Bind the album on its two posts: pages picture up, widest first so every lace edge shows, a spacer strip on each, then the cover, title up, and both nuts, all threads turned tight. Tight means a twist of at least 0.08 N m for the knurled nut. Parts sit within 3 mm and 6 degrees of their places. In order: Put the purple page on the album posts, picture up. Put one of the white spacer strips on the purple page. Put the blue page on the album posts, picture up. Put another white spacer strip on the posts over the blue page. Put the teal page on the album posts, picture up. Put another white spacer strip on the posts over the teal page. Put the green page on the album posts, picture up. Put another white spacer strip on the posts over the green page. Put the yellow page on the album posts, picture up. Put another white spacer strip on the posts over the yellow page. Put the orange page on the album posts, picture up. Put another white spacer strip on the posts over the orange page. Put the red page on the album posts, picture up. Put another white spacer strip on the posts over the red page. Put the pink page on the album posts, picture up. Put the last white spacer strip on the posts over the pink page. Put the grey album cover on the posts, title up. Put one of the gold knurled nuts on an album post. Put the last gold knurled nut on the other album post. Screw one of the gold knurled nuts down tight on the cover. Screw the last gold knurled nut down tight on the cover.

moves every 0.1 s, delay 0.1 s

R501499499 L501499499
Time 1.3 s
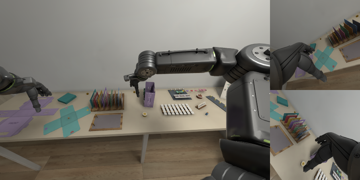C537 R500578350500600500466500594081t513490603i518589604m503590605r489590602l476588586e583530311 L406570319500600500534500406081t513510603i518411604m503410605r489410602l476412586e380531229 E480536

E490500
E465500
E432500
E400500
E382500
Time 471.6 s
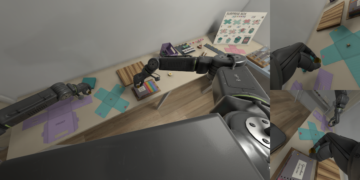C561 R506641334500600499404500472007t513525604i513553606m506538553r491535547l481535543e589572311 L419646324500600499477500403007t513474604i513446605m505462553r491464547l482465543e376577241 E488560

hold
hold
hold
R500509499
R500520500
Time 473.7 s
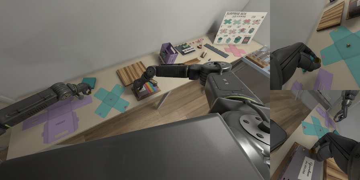C561 R506657334500600500404500472007t511525604i514553606m506538553r491536547l482535543e585581310 L419646324500600499477499403007t513474604i513446605m505462553r491464547l482465543e376577241 E488560

R504500493
R504501493
R503501493
R503501493e502497500
R503501492
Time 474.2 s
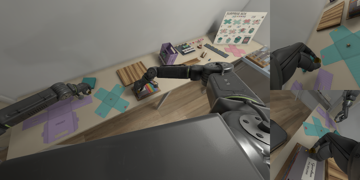C561 R507658332500600500404500472007t512525605i514553606m506538553r491536547l482535543e586581309 L419646324500600499477499403007t513474604i513446605m505462553r491464547l482465543e376577241 E488560

R504501493
R504500493
R503501494
R502503495t503515496
R501505497
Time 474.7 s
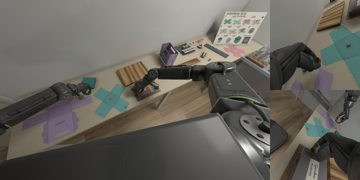C561 R508658330500600500404500472007t512525605i514553606m506538553r491536547l482535543e588580308 L419646324500600499477499403007t513474604i513446605m505462553r491464547l482465543e376577241 E488560

R501506498
R501506498
R501506498
R501506499500509500500
R501504500500525499500
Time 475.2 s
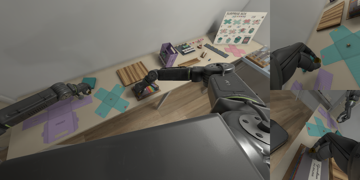C561 R509661329500600500404500472007t513525605i514553606m506538553r491536547l482535543e588581308 L419646324500600499477499403007t513474604i513446605m505462553r491464547l482465543e376577241 E488560

R501499499500498500500
R501498499500490501500
R500499499
hold
hold
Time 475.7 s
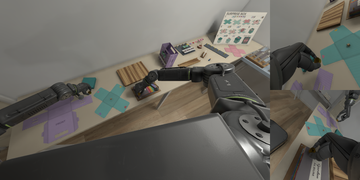C561 R509661329500600500404500473007t514526605i514553606m506538553r491536547l482535543e588581308 L419646324500600499477499403007t513474604i513446605m505462553r491464547l482465543e376577241 E488560

hold
R501500499500516499500
R501500499500533499500
R501500498500546500500e518501488 Lt500487496
R500500497500551501500e521523474
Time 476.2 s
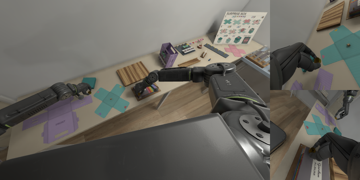C561 R509661329501600500401501486007t514526605i514553606m506538553r491536547l482535543e589580308 L419646324500600499477499403007t513474604i513446605m505462553r491464547l482465543e376577241 E488560

R500500497500555502500
R500500499501560501500t504514496i501485495
R501499500502562501500
R501498501503547501500t507514496
R501498501503528501500
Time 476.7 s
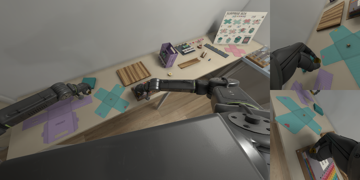C561 R508661328501600498419502559007t511526605i513553606m506538553r491536547l482535543e595593296 L419646324500600499477499403007t511474604i513446605m505462553r491464547l482465543e376577241 E488560

hold
hold
Rt500515495i502486495
hold
Rt500507498i501493498 L506500501
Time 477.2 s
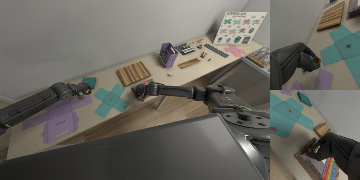C561 R508661329500600500435500576007t516525605i513553606m506538552r491536547l482535543e594598292 L419646324500600499477499403007t511474604i513446605m505462553r491464547l482465543e376577241 E488560

Rt501500500i500499500 L516500504
Rt501499500i500501500 L530501508
R501500499t500498500i500501500 L544501512t502487496
Rt500498500i500502500 L554500515
Rt500497500i500503500 L561499517
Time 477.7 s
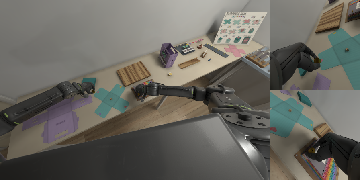C561 R508661329500600501435500576010t515523605i513555606m506538553r491536547l482535543e594598292 L427647327500600499477499403007t511474604i513446605m505462553r491464547l482465543e379581246 E488560

R500494499t499493500i500508500m500499504r500500501l500499502 L564499518
R500484499t498493500m500500505r500498505 L566499518e535523542
R507476504497498500500m500500506r500499504l501498505 L566499519e539521542
R518475511493494498500t498498499m500500505l500499502 L566500519501500500500e542519541
R531478520489489496500m500500504r500500502l501498503 L566501518e546518539
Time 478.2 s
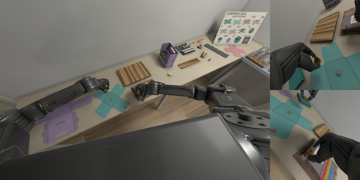C561 R509657329500600500435500576021t514516605i513563606m506537557r491534551l482534545e595596292 L452647334500600499477499403007t512474604i513446605m505462553r491464547l482465543e391591262 E488560

R541483528487485495500m500499503l501499502 L566503518e549517537
R548490532488484496500r500500502l501500503 L565506518e553515534
R551498534490483497500r500500502l500500501 L565509518t503487496e556514531
R552507534495483498500l500500501 L561511517
R551515532500482499500r500500501l500500501 L555513515
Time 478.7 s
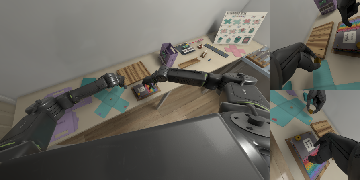C561 R525652339508599485422516561021t513516604i513563606m506536562r491534554l482533549e601582296 L479649342500600499477499403007t512474604i513446605m505462553r491464547l482465543e411598276 E488560

R548520529504483500500m499500501r500500501 L541516511
R542523524507485500500 L524519506
R532523518507488499500 L509517501
R520523511506492499500r500499501 L501511499
R509521505
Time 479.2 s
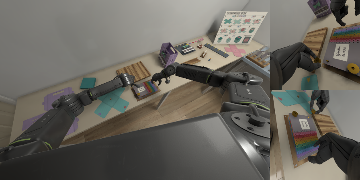C561 R544660351511599491411514543021t513516604i513563606m505536563r491534555l482533550e602581295 L495656347500600499477499403007t513474604i513446605m505462553r491464547l482465543e427602281 E488560

R503520501
R501516500
R500510499
hold
hold
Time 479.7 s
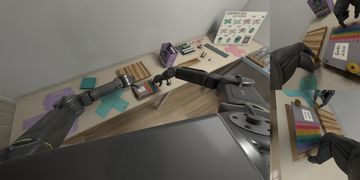C561 R547668353512599494409514540021t513516604i513563606m505536563r491533556l482533550e600585295 L495657347500600500477500403007t513474604i513446605m505462553r491464547l482465543e427602281 E488560

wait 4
R498499498 L499499499
hold
hold
R499498499
hold
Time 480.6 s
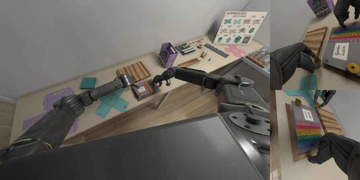C561 R546668353512599494409514540021t513516604i513563606m505536563r491533556l482533550e600586295 L495657347500600500477500403007t513474604i513446605m505462553r491464547l482465543e427602281 E488560

hold
R499500499
R500502499
R500504498
R500505498
R500507498
hold
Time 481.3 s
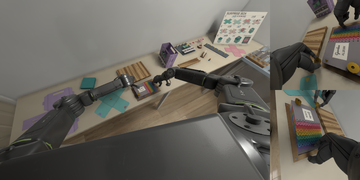C561 R546668353512599494409513540021t513516604i513563606m505536563r491533556l482533550e600586295 L495657347500600500477500403007t513474604i513446605m505462553r491464547l482465543e427602281 E488560

R501505498
Ri500501500 L499500500
Lt500487496
hold
Ri500502500
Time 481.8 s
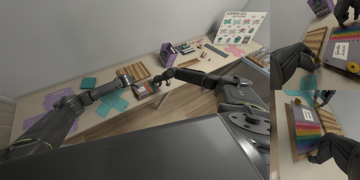C561 R546669354511599495409512540020t513516604i513561605m505536563r491533556l482533550e600586296 L495657347500600500477500403007t513474604i513446605m505462553r491464547l482465543e427602282 E488560

Ri500502501
hold
Ri500502501
hold
L502500498
Ri500503501 L504500497
L506501496
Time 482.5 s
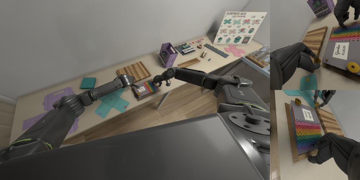C561 R546669354511599495409512540021t513516604i513562605m505536563r491533556l482533550e600586296 L495657347500600500477500403007t512474604i513446605m505462553r491464547l482465543e427602282 E488560

L506501496
L506502496
L506502497t502487496
L506502497
Ri500503501 L506501496
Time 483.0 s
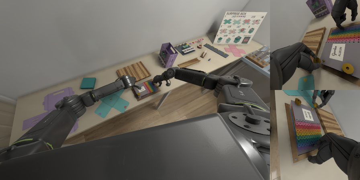C561 R546669354511599495409512540021t513516604i513562605m505536563r491533556l482533550e600586296 L497658346500600500477500403007t512474604i513446605m505462553r491464547l482465543e429603281 E488560

L506501496
R501504498 L506501496
Ri500504501 L504503497
L503504498
L501506499
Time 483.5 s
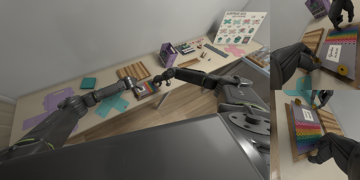C561 R546669354511599495409512540021t513516604i513562606m505536563r491533556l482533550e600586296 L500659345500600500477500403007t512474604i513446605m505462553r491464547l482465543e431604281 E488560

Ri500504500 L500506499
L500507499
L500506499500503500500
L500505499500521500500e490489507
L499499499500499500500
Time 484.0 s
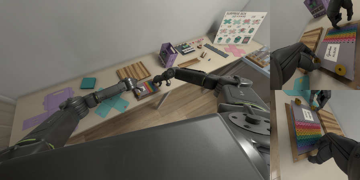C561 R546669354511599495409512540021t513516604i513562605m505536563r491533556l482533550e600586296 L500661345500600500476500403007t512474604i513446605m505462553r491464547l482465543e432605281 E488560

Lt504487496
hold
hold
Ri499504501
hold
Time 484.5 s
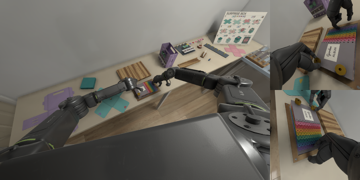C561 R546669354511599495409512540021t513516604i513562605m505536563r491533556l482533550e600586296 L500661345500600500477500403007t512474604i513446605m505462553r491464547l482465543e431605281 E488560

L500500500500504500500
L500500499500522500500
L500500499500542500500
L500501498499557500500
L499500499499562499500
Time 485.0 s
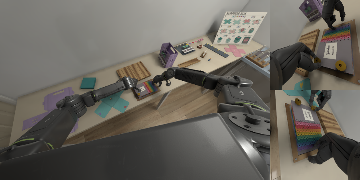C561 R546669354511599495409512540021t513516604i512562605m505536563r491533556l482533550e600586296 L500661345499600500458499409007t513474604i513446605m505462553r491464547l482465543e429602282 E488560

L499500500500562499500
L499499501500561499500
Ri500506500 L500499500501547498500
L501499499500529498500
L501499499500513498500
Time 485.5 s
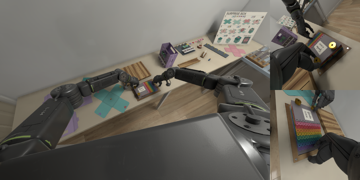C561 R546669354511599495409512540021t513516604i512562605m505536563r491533556l482533550e600586296 L500661345498600500406498465007t514473604i513445605m505462553r491464547l482465543e430593289 E488560

hold
hold
R501504498i500505501 Lt500487496
hold
Lt500491498i502509498
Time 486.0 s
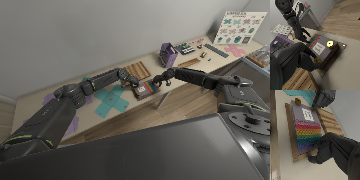C561 R546669354511599494409513540021t513516604i513563605m505536563r491533556l482533550e600586295 L500661345500600500402500482007t514474604i513446605m505462553r491464547l482465543e432593289 E488560

Lt500498500i500502500
Ri499505501 Lt501500500i500499500
Lt501501500i500498500
Lt501501500i500498500
Ri499505501 Lt501502500i500497500
Lt500507500i500493500m500500502r500500501l500500501
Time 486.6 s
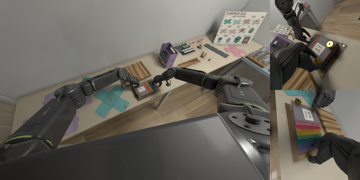C561 R546669354511599495409512540021t513516604i512563605m505536563r491533556l482533550e600586296 L500661345500600500402500482011t514477605i513444606m505462553r491464547l482465543e432593290 E488560

Lt499511500i500491500m500501505r500503503l500501503
Ri500504501 Lt499509500m500502506r500501504l500501502
Lm500501506r500502504l501502504
Lm500500504r500500505l500500503
Lm500500503
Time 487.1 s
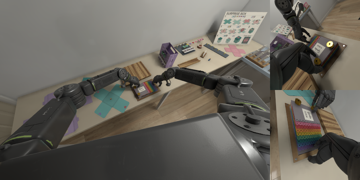C561 R546669354511599495409512540021t513516604i513562606m505536563r491533556l482533550e600586296 L500661345500600500402500482025t513487605i513435606m505464560r491466551l482467546e432593290 E488560

Lm500500502r500500503l500500501
L499500499l500500501
L499500499500494500500
Ri499505501 L499501499500476501500r500500501
L500501498500457501500l501500501e482510488
L500500498500443500500e485523480
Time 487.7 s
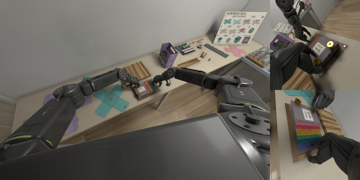C561 R546668354511599495409512540021t513516604i513562606m505536563r491533556l482533550e600586296 L500661345499600500403499474026t513487605i513434606m505464562r492466555l481466549e430593289 E488560

L501498499501441498500
Rm500501500 L500498502502456498500l501501501
R500504498i498505500 L500498502502475498500
L500499499
L500500495
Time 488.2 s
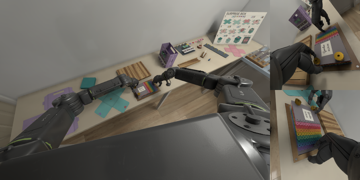C561 R546668354511599495409512540021t513516604i512563606m505536562r491533556l482533550e600586296 L500661345500600499439499421026t513487605i513435606m505464562r492466556l482467550e427601283 E488560

R501505499 L500500493
Ri500505499 L500500492
R501504498 L500500492
L499500492
L499500491
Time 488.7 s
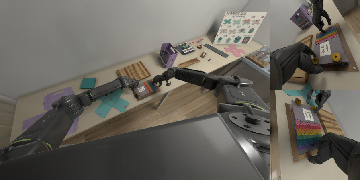C561 R546669354511599494409513540022t513516604i512563605m505537562r491533556l482533550e600586296 L500661342500600500441500419026t513487605i513435606m505464562r492466556l482467550e426602281 E488560

R500504498i500504501 L499499491
L498499492
L497500492
Ri500504502 L495500493
L495500493
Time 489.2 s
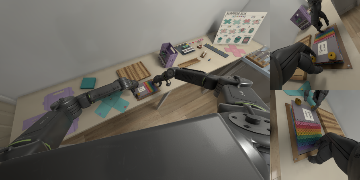C561 R546669354511599495409513540022t513516604i512563604m505537562r491533556l482533550e600586296 L500661339500600500441500419026t513487605i513433606m505464562r492466556l482467550e424603280 E488560

Ri500504502 L494500493
R501505498 L494500495i500502500
L493500495
L492500496i499503499
R501505498i500504500 L492500497
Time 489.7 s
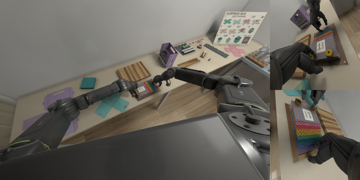C561 R546668354511599495409512540021t513516604i513563606m505537562r491533556l482533550e600586296 L498661337500600500441500419027t513487605i513433606m505464562r492466556l482467550e422604278 E488560

L491500499i499504499
R500504499 L491500502i498502500
R500504499 L491500503
L492500504
L493500505i499497500
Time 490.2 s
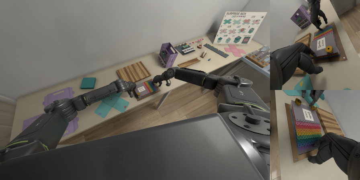C561 R546669354511599495409512540021t513516604i513563605m505537562r491533556l482533550e600586296 L495661336500600500441500419024t513487605i513438605m505464562r492466556l482467550e419604277 E488560

R501505498 L495500506i499496500
L496499507i499495500
R501504498 L497499508i499494501
L499499508i499493501
L502500508i499492501
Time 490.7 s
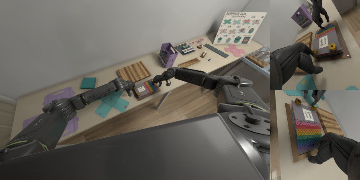C561 R547669354511599495409512540021t513516604i512563605m505537562r491533556l482533550e600586296 L493661339500600500441500419024t513487605i513439605m505464562r492466556l482467550e419603278 E488560

R501505498 L504500507i499492500
L506500506i499491500
L507500505i500491500
R501505498 L508500504
L508499503
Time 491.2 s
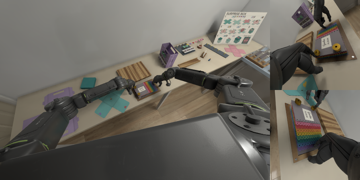C561 R547669354511599495409512540021t513516604i512562605m505537562r491533556l482533550e600586296 L494661341500600500441500419026t513487605i511433605m505464562r492466556l482467550e421602279 E488560

L508499502i502499500
R501504498 L508499501i502501500
L507500499i502503500
L507500498i501504500
L507500496i501504500
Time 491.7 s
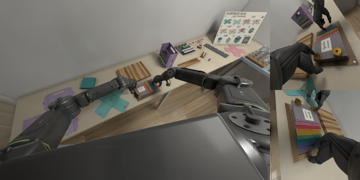C561 R546669354511599495409512540021t513516604i513563605m505537562r491533556l482533550e600586295 L497661342500600500441500419028t513487605i513429605m505464562r492466556l482467550e423602280 E488560

L506499495i501505500
L504499493
L502499493i500505500
L501500492
L500500492
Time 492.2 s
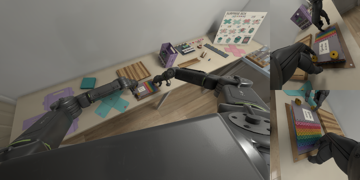C561 R546669354511599495409512540021t513516604i513563605m505537562r491533556l482533550e600586295 L499661340500600500441500419027t513487605i513432605m505464562r492466556l482467550e424603280 E488560

L498500492i500506500e496499499
L497500492i500506499
L495500493i500507499
L494500494
L493500495i499505500
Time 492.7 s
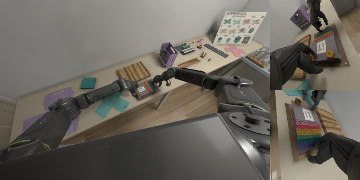C561 R546669354511599495409512540022t513516604i513563605m505537562r491533556l482533550e600586295 L499661337500600500441500419026t513488605i513434605m505464562r492466556l482467550e423604279 E488560

L492499496i499503500
L492500497i499501500
Ri500503500 L492499499i499499500
L492500501i500497500
Ri500503501 L492499502i500496500
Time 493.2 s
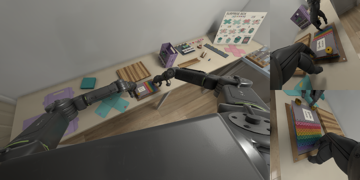C561 R546669354511599495409512540021t513516604i513563605m505537562r491533556l482533550e600586296 L496661336500600500441500419024t513487605i513439605m505464562r492466556l482467550e420604277 E488560

L493500503i499495500
L494500505
L496500507i499495501
L497500508i499494501
L498500508i499493501
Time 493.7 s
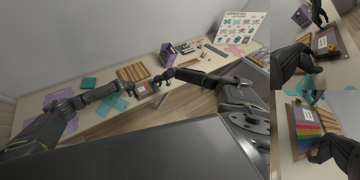C561 R546669354511599495409512540021t513516604i512563606m505537562r491533556l482533550e600586296 L494661338500600500441500419024t513487605i513438605m505464562r492466556l482467550e419603278 E488560

L500500508i499492500
L502500507i499490500
R501505498i501503500 L504500507i499490500
L506500506i499488500
R501505498 L508500505
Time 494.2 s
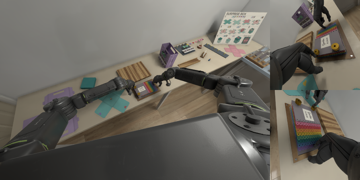C561 R547669354511599495409513540021t513516604i512562605m505537562r491533556l482533550e600586296 L493661341500600500441500419024t513487605i512438605m505464562r492466556l482467550e420602279 E488560

L509500503i500491500
Ri500504501 L509499502
L508499501i501499500
Ri500504501 L507499500i501505500
L506500498i501507500
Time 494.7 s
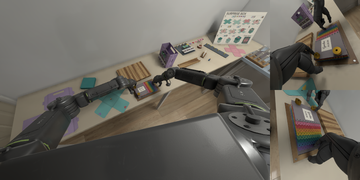C561 R546669354511599495409512540021t513516604i513563605m505537562r491533556l482533550e600586295 L496661342500600500441500419030t513487605i512427605m505464562r492466556l482467550e423602280 E488560

L507500497i501506500
L506500495i501506500
L505500494i501506500
L503500493i501506500
R501504498 L502500492i501507500
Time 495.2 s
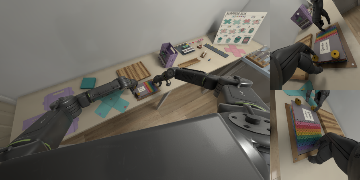C561 R546669354511599495409512540021t513516604i513562605m505537562r491533556l482533550e600586295 L499661341500600500441500419027t513487605i512431605m505464562r492466556l482467550e424603280 E488560

L501500492
L499500492i500507500
L497500492i500507500
L496500492
L494500493i500506499
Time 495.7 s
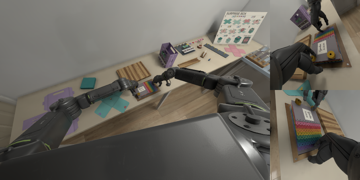C561 R546669354511599495409512540021t513516604i513563605m505537562r491533556l482533550e600586295 L499661338500600500441500419026t513487605i513434606m505464562r492466556l482467550e423604279 E488560

L493500494
L492500496i499502499
L493500497i499498500
L493499498i500495501
L493499500i500495501
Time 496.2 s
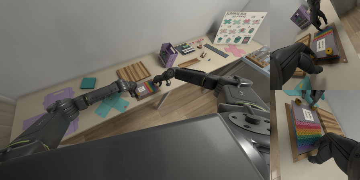C561 R546669354511599495409512540021t513516604i513563605m505537562r491533556l482533550e600586296 L497661336500600500441500419023t513487605i513440605m505464562r492466556l482467550e421604277 E488560

L492500502i499495500
Ri500503501 L492500503
L493500505i498495500e497495503
L494500506
L496500508i498494500
